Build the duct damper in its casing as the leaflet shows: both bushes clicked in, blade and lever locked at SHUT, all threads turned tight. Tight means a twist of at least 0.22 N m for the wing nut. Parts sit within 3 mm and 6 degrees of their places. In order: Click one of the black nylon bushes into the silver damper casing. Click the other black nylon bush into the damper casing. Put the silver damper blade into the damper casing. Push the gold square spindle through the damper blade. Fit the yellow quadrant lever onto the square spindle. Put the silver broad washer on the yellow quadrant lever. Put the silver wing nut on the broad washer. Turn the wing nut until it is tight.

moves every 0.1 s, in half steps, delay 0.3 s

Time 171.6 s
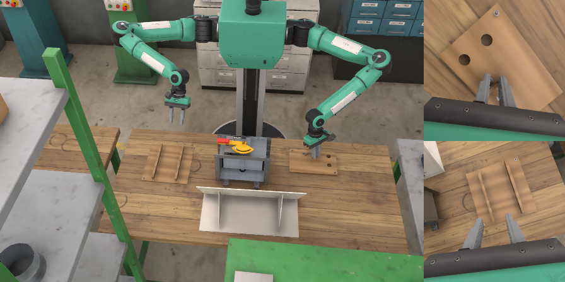C548 R445850589488588454403500525040e383780673 L610888566512597478416498445016e675793622

hold
hold
L515522511505500497517
hold
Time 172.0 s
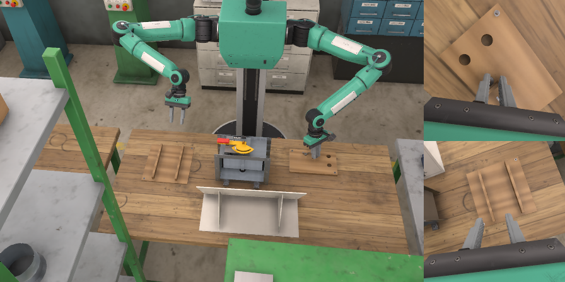C548 R445850590488588454403500525040e383780673 L610888566512597478417498445017e675793621

hold
hold
hold
L503512503e489496488
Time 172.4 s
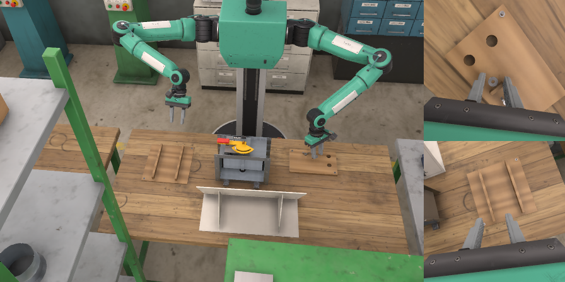C548 R446849590488588454403499525040e383780673 L612889567512597478417498445033e675793622

L503500503
L499480506501500498500
L497460507
L496456509
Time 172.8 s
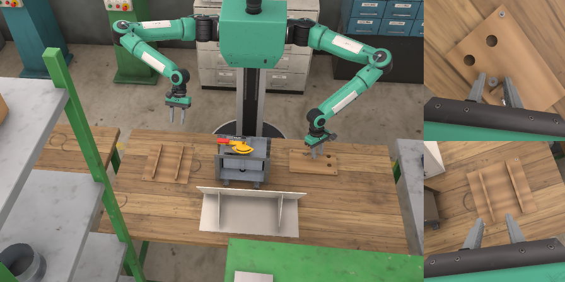C548 R446849589488588454403500525040e383779672 L612888567513597480417499445033e675792622

L496466511
L498482509
hold
hold
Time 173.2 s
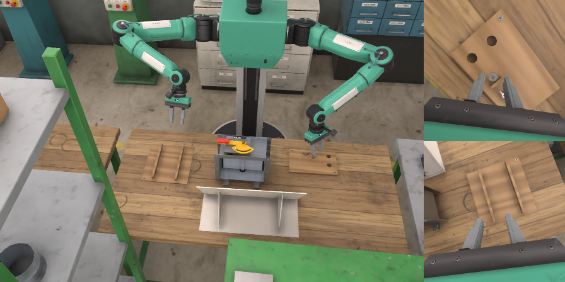C548 R446849590488588454403500525040e383779673 L611881569513597480417500445034e676790623

hold
L500508500
L503518497
L505528495
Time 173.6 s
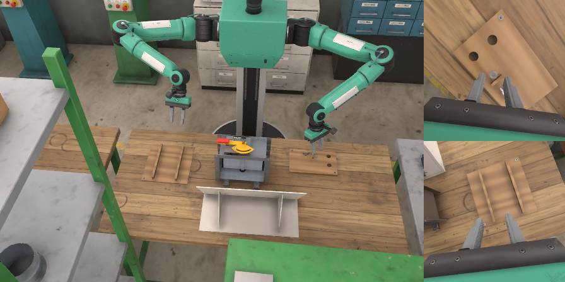C548 R446849589488588454403499525040e383779673 L611881569514597480417500445034e676789624

L505534495
L501534498e486510485
L502528500
L500520502
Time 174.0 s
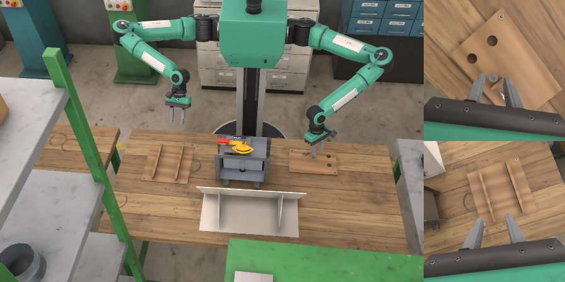C548 R446849589488588454403499525040e383779673 L612886568514597480417500445034e675792622

L500522502
L503524503
L503524503502500500483
hold
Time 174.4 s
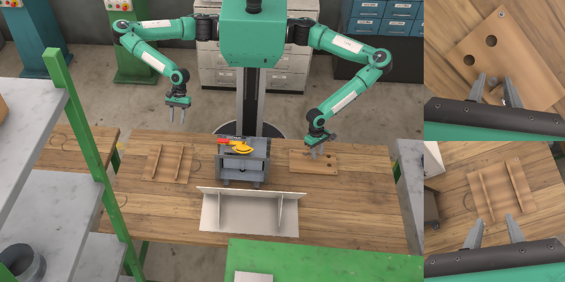C548 R446849590488588454403500525040e383778673 L612888567513597479417499444033e675792621

hold
hold
hold
hold
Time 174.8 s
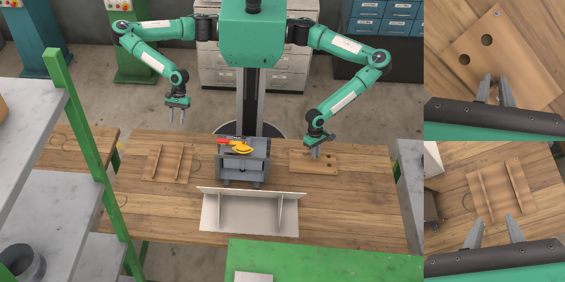C548 R445850589488588454403500525040e383779673 L610888566512597478417498445017e674793621

hold
L513524511505500495517
hold
hold
hold
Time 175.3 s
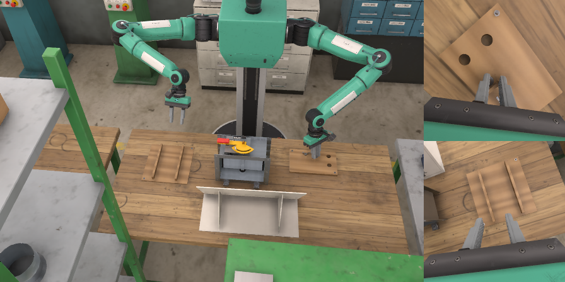C548 R445850590488588454403500525040e383779673 L610889566512597477417497445017e675793621

L503522503
L503512503
L503500503
L499482506
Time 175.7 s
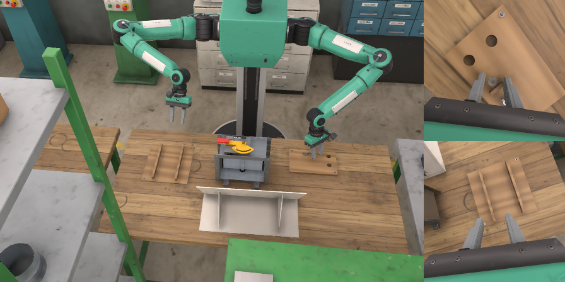C548 R446849590488588454403500525040e383779672 L612889567513597478417498444033e675793622

L497462507
L496456511
L496464511
L498482509
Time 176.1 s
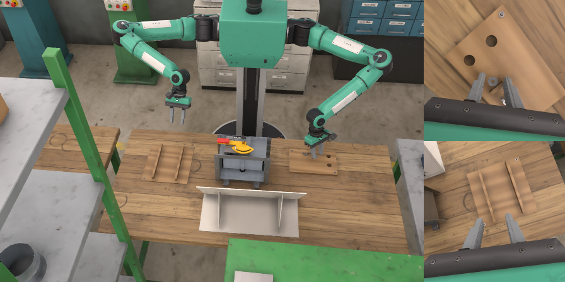C548 R446850589488588454403499525040e383779673 L611886567513597480417500445034e676791622

L499494502
hold
hold
L502508500e497498497
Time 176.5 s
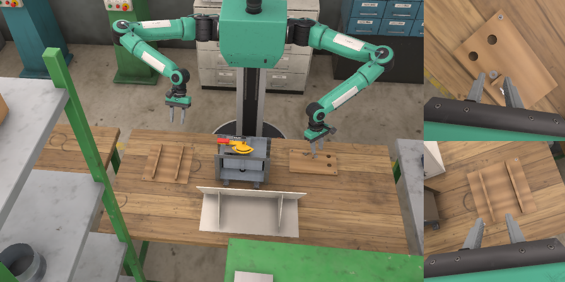C548 R446849589488588454403499525040e383779673 L611880569514597479417500445034e676790624

L505520497e494502493
L505528495e494510491
L505532495e491510488
L504534499500500502500
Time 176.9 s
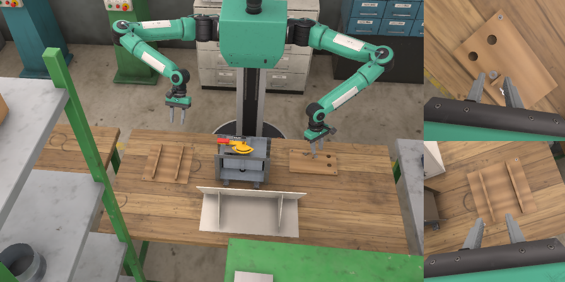C548 R446850589488588454403499525040e383780673 L611882568514597480417500445034e676790623

L502530501
L500522502
L501524504
hold
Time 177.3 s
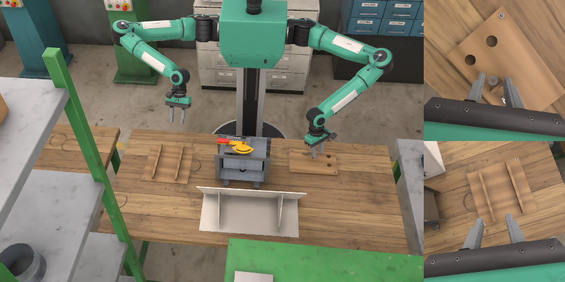C548 R446849589488588454403499525040e383779673 L612888567513597480417500445033e675792622

L501524504504500499482
hold
L503524503503500497500
hold
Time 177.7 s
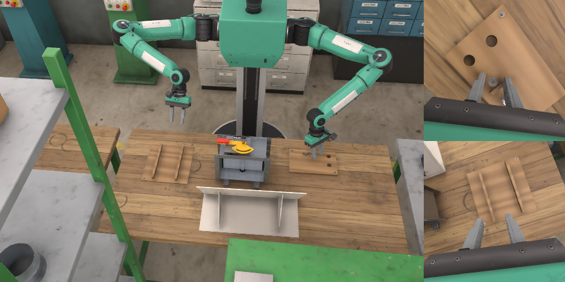C548 R446849590488588454403500525040e383779672 L612889567512597478417498445033e675793622

hold
hold
hold
hold
